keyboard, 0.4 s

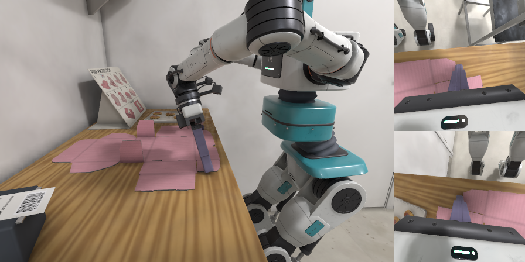R 14 273 924, 25 90 35, 4 35 -94, 0. L 27 273 539, 27 91 -33, 3 -34 -94, 0. Base. Camera 290, 0 30 95, 100 1 0

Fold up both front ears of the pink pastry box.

R> d1 r31 s12 k3 L> w3
